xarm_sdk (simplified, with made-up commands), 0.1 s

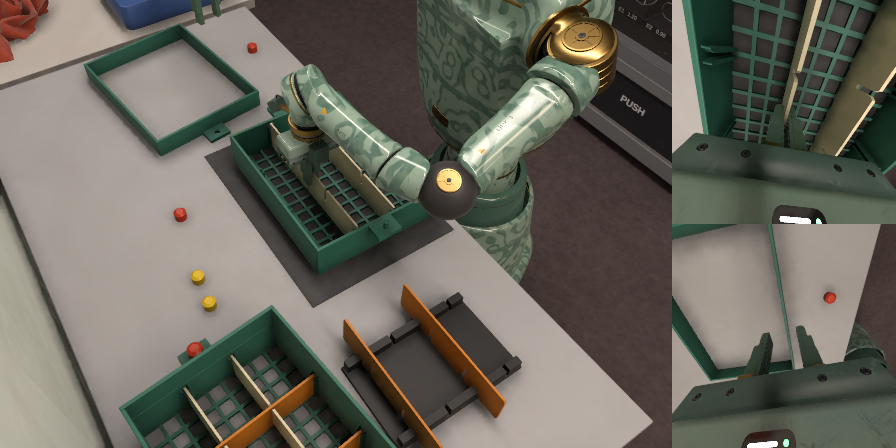R 512 -424 149, 0 -1 -100, -96 -27 1, 34. L 493 44 54, 0 0 -100, -100 -8 0, 3. Base. Camera 833 782 935, -29 -55 -79, -88 47 0
right.set_servo_cartesian([511.5, -423.9, 148.7, 179.6, -0.5, -74.5])
right.set_gripper_position(265)
left.set_servo_cartesian([492.6, 44.3, 54.4, 180.0, 0.2, -85.5])
left.set_gripper_position(27)
base.move(0.0, 0.0, 0.0)

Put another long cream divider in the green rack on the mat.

right.set_servo_cartesian([511.5, -423.8, 148.8, 179.6, -0.5, -74.5])
left.set_servo_cartesian([492.3, 44.6, 53.1, 179.9, 0.3, -85.6])
left.set_gripper_position(189)
base.move(0.0, -0.1, 0.0)
